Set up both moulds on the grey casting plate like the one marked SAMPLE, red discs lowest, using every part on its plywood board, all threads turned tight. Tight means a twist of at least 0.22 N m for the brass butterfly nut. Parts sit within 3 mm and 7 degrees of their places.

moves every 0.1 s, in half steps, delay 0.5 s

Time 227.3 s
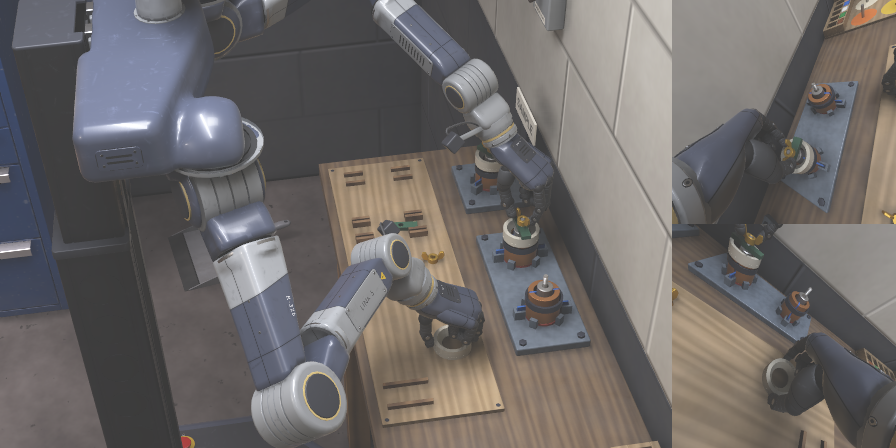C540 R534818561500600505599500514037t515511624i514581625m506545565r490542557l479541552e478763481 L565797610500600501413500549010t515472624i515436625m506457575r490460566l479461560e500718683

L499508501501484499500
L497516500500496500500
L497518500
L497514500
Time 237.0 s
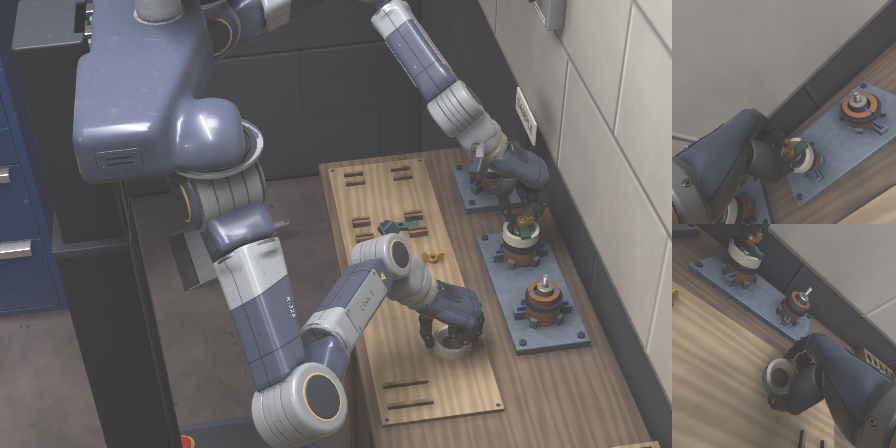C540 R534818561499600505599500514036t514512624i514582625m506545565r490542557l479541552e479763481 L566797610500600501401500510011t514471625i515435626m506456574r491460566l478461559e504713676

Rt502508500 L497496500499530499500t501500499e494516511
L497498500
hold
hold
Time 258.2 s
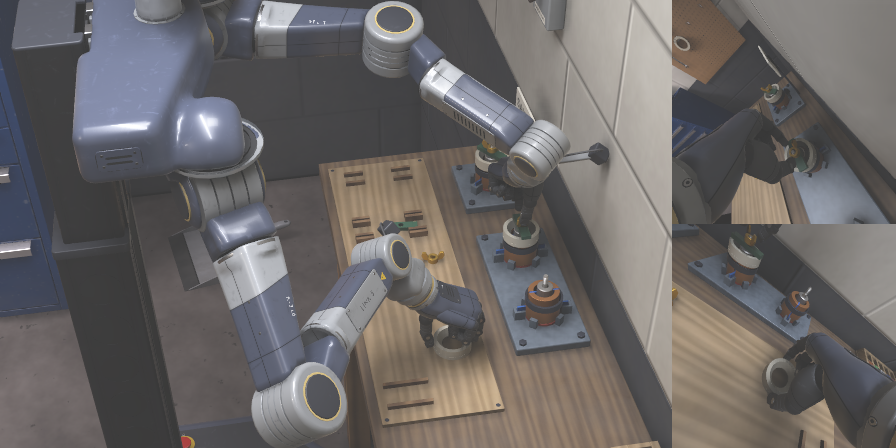C540 R534818561499600505599500514036t516511624i515581625m506545565r490542557l479541552e479762481 L565795610499600500511500401010t515471624i515435625m506456574r491460566l478461559e513726633

hold
hold
hold
hold
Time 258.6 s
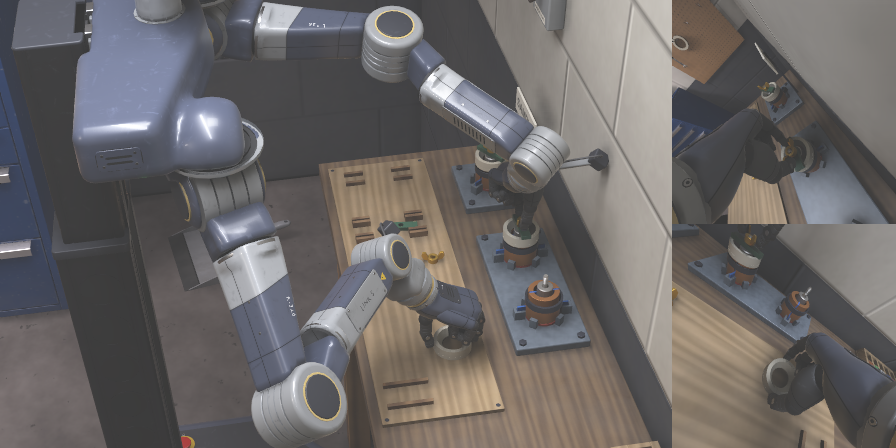C540 R534818561499600505599500514036t515512624i515581625m506545565r490542557l479541552e478762481 L566797609499600500511500401010t515471624i515435625m506456574r491460566l478461559e513726632

L498498504
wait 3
L497498500500522500500
L497498500500544500500e503482538
L497498503500552500500
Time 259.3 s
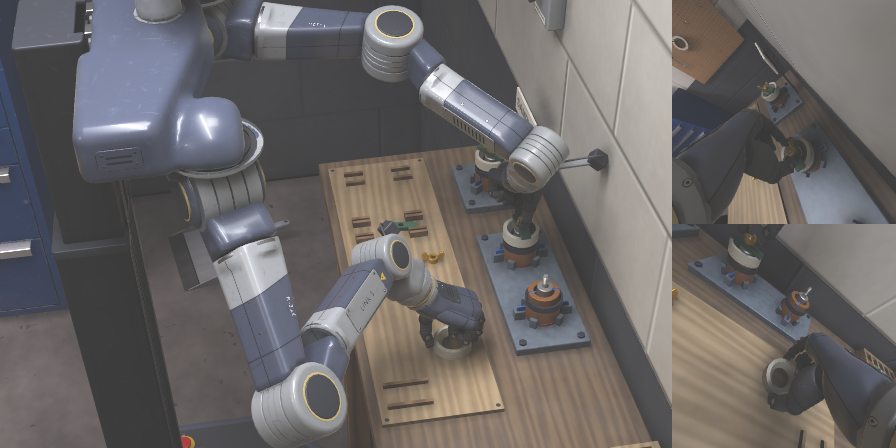C540 R534818561499600505599500514036t515512624i515581625m506545565r490542557l479541552e478762481 L566797610499600500511500401010t515471624i515435625m506456574r491460566l478461559e513726633

L496500504500552500500
L497498503500552500500t499499500
L497498503499552499500e500480541
L497498503499552499500
L497498503500552500500
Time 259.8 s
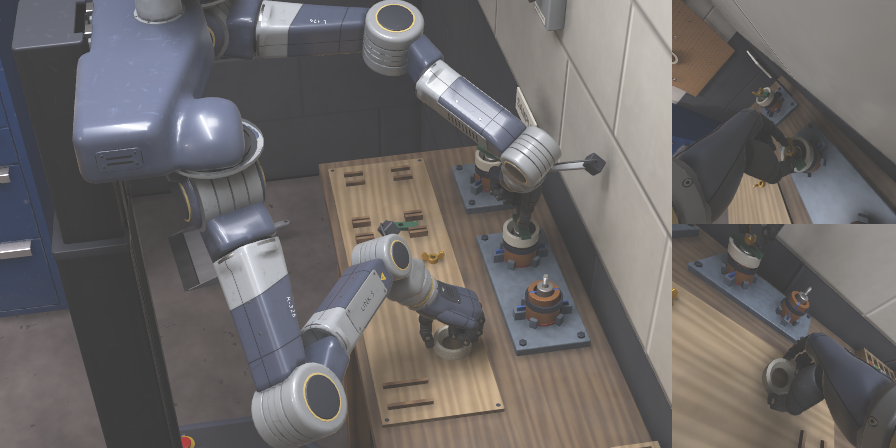C540 R534818561499600505599500514036t515512624i515581625m506545565r490542557l479541552e479763481 L566797609499600500490500401011t515472624i515435625m506456574r491460566l478461559e514723639

L499498501500550500500t498499500e496484540
L497498500499550499500
L497498500499552499500
L499498501500552500500i500501500e489486541
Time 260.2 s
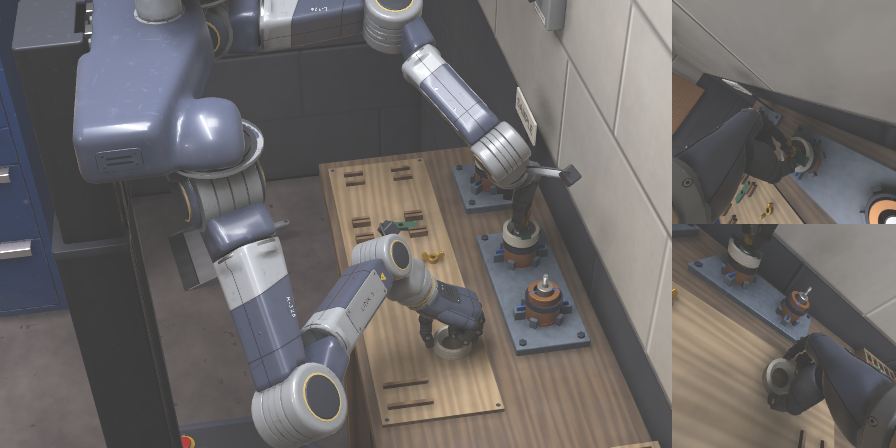C540 R534818561499600505599500514036t515512624i515581625m506545565r490542557l479541552e479763481 L566797610499600500452500412011t516472624i515435625m506456574r491460566l478461559e513719649

Rt501508500i501493500 L499498501500552500500
L499498501499552499500t499499500
L499498501499552499500e485488539
L497498500499552499500
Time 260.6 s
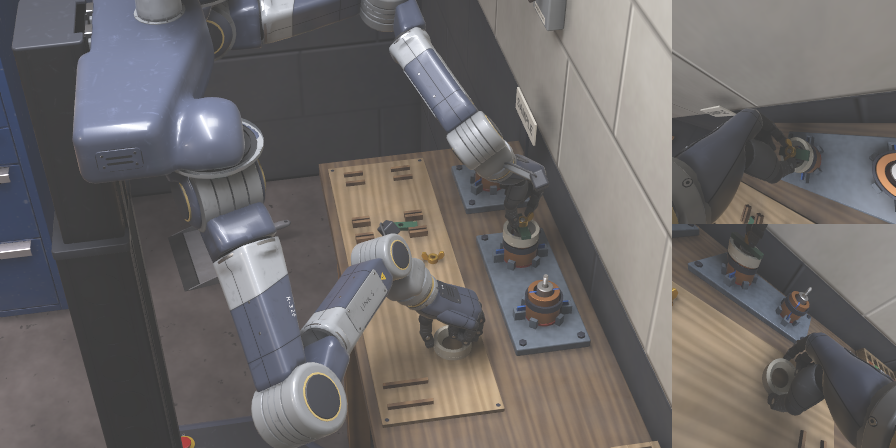C540 R534818561499600505599500514036t515512624i515581625m506545565r490542557l479541552e478762481 L565797610500600501423500437011t515471624i515435625m506456574r491460566l478461559e511716659

L497498500499550499500
L499498501500550500500e484490532
L499498501500552500500i500502500
L497498500500552500500
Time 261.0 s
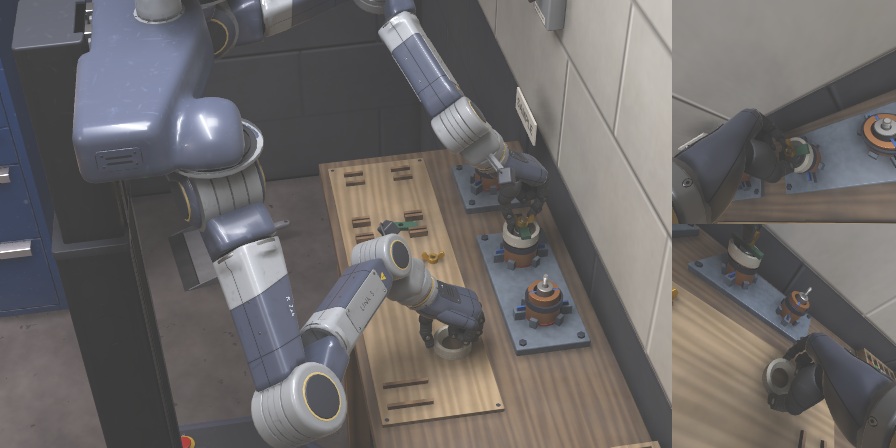C540 R534818561499600505599500514036t515512624i515582625m506545565r490542557l479541552e478762481 L566797610500600501404500472011t515472625i515435626m506456574r491460566l478461559e508713668

L497498500500552500500e487488521
L497498500499552501500
L497498500497550500500
L499498499499548499500i500502499
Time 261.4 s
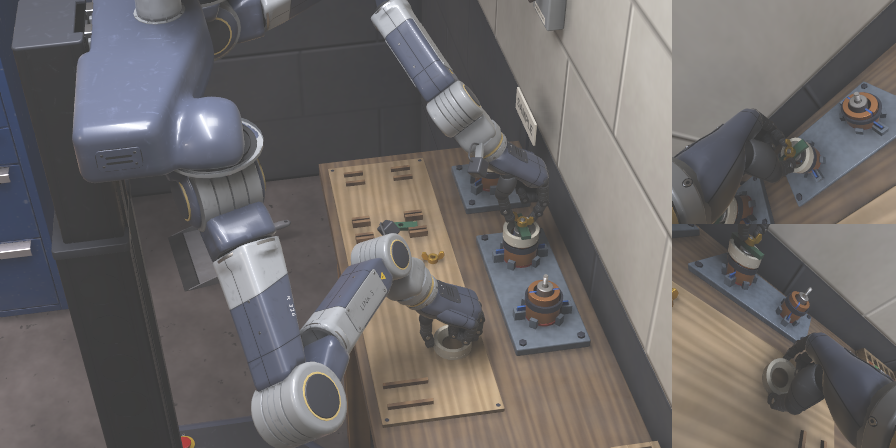C540 R534818561499600505599500514036t515512624i515582625m506545565r490542557l479541552e479763481 L566797610500600501401500510011t515471625i515435626m506456574r491460566l478461559e504711675

L499498499500532497500t501500500e495518510
hold
Li500501499
Rt502507500
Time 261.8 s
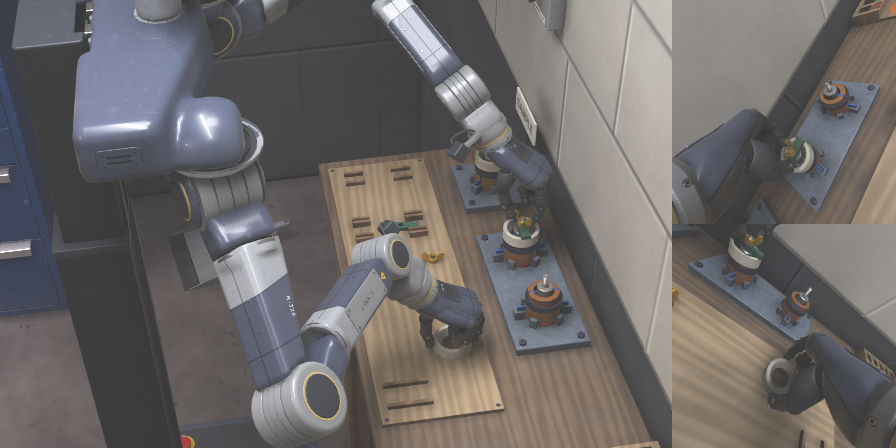C540 R534818561499600505599500514036t515512624i515582625m506545565r490542557l479541552e479762481 L565797610499600501412499547010t514471625i515435626m506456574r491460566l478461559e502709680

L496498501500498500500
L496500501500482500500e501502499
L494500500501462501500i500501500e503512497
L496494498500460500500e504520496
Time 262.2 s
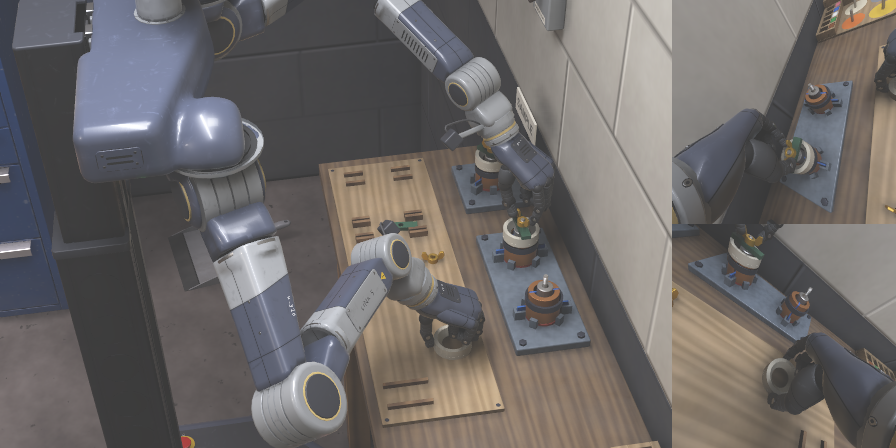C540 R534818561499600505599500514036t515512624i515582625m506545565r490542557l479541552e479763481 L566797610501600500422500562010t515471625i515436625m506456574r491460566l478461559e501711681

L499482499499478499500
L499476501500484500500
L499478501500468500500i500500501
L497488500500460500500i500499501
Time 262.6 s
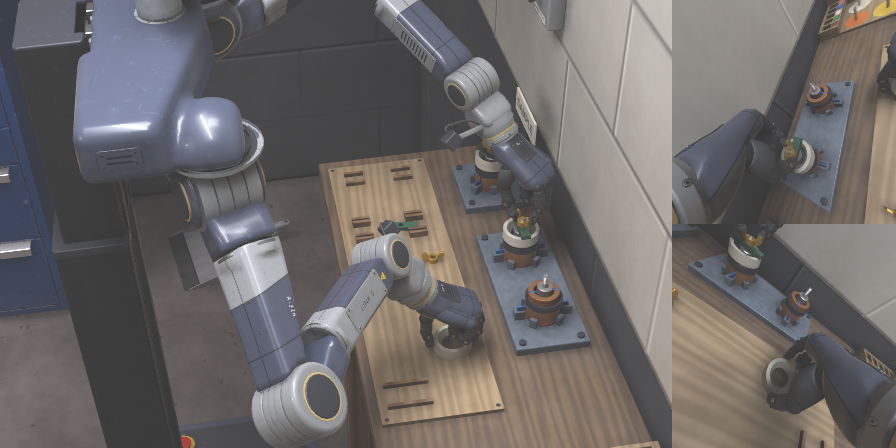C540 R534817561499600505599500514036t516512625i515582625m506545565r490542557l479541552e478762481 L566797610500600501416500555010t515471625i515436625m506456574r491460566l478461559e501712681

L499502499500474500500i500499500
L497514500
L499518501e504506493
L499516501
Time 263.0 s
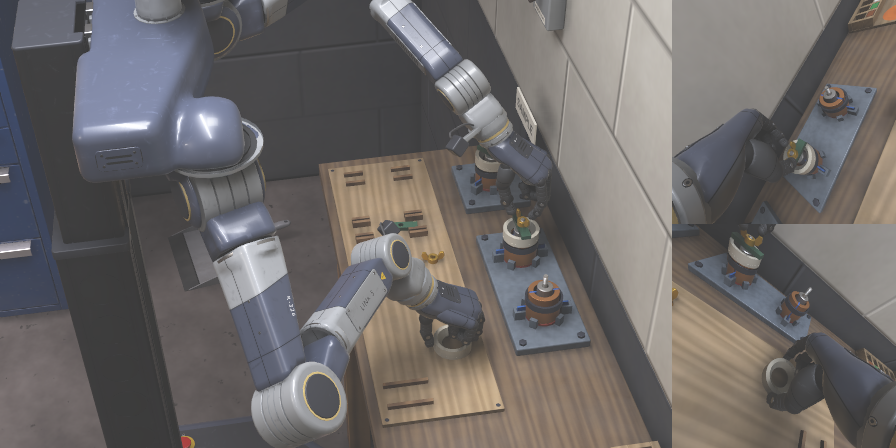C540 R534818561499600505599500514036t516512625i515582625m506545565r490542557l479541552e478762481 L566793610500600501407500536010t515471625i515436625m506456574r491460566l478461559e501712680

L499510501
L497506503
hold
hold
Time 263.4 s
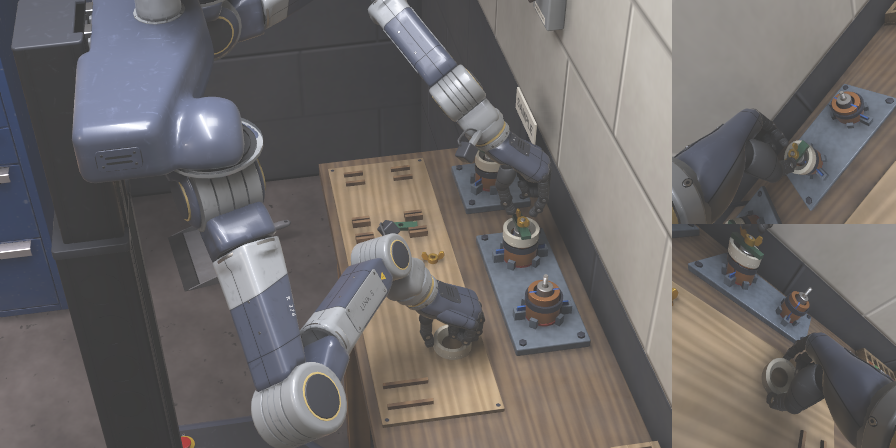C540 R534818561499600505599500514036t516512625i515582625m506545565r490542557l479541552e479762481 L565795610500600501402500521010t515471625i515435625m506456574r491460566l478461559e503714678

hold
L497498500500520500500
Rt499508499 L497500500500540500500
L499498501500548500500
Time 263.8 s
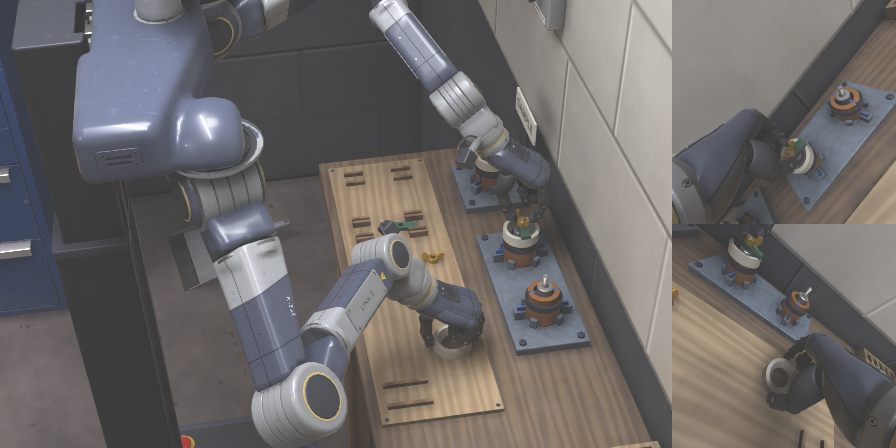C540 R534818561499600505599500514036t516512625i515582625m506545565r490542557l479541552e479763481 L566797610500600501402500521010t515471625i515435625m506456574r491460566l478461559e503714678

L499498501500548500500e494494508
L499498501499548499500
L499498501499548499500
L499498501500548500500
